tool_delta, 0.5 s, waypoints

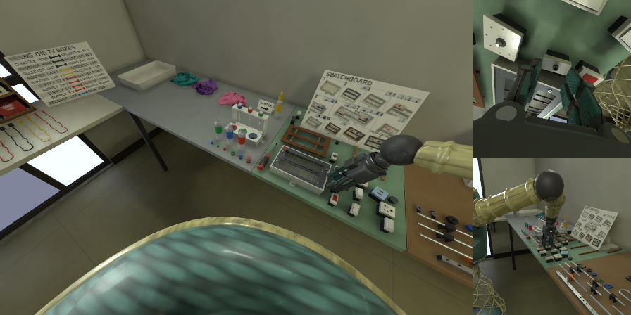R 392 548 324, -28 95 12, -39 0 -92, 43. Base. Camera 601, 0 77 63, 100 0 0

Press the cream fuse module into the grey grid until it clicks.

R492499483500500500490 B500500500
